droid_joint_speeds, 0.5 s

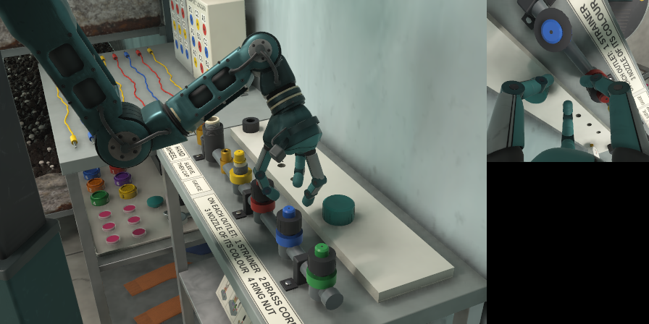R joints 57 14 107 -36 -99 -129, 243 -362 950, 0 1 -100, 51 86 0, 51, tips 0 -35 153, 27 16 151, -31 18 153. Torso joints 766. Base. Camera -560 -565 1468, 82 30 -48, 32 -95 -5

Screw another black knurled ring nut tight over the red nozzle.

[-0.19, -0.17, 0.23, -0.08, -0.15, 0.09, 0.63, 0.000, 0.000, 0.000, 0.000, 0.001, 0.000, 0.000, 0.000, 0.000, 0.000, 0.000, 0.000, 0.000]
